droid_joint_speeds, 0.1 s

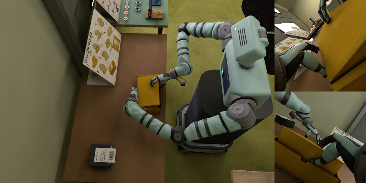R joints 52 43 -73 128 11 -90 127, 449 -24 918, 47 36 -81, 86 3 51, 47, tips 12 9 105, 17 69 105, 4 69 105. L joints 64 28 -48 57 125 -72 -48, 578 31 873, 1 -26 -97, -5 97 -26, 81, tips 13 11 103, 18 -91 104, 4 -89 105. Torso joints 252. Base. Camera 478 605 2183, 6 -42 -90, -100 -6 -4

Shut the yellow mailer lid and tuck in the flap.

[0.14, 0.01, 0.31, 0.04, 1.04, -0.13, -0.17, 0.60, 0.000, 0.000, 0.000, 0.000, 0.000, 0.000, 0.000, 0.000, 0.000, 0.10, 0.29, 0.15, 0.03, 0.28, -0.39, 0.11, 0.00, 0.000, 0.000, 0.000, 0.000, 0.000, 0.000, 0.000, 0.000, 0.000, 0.000, 0.000, 0.000, 0.00]
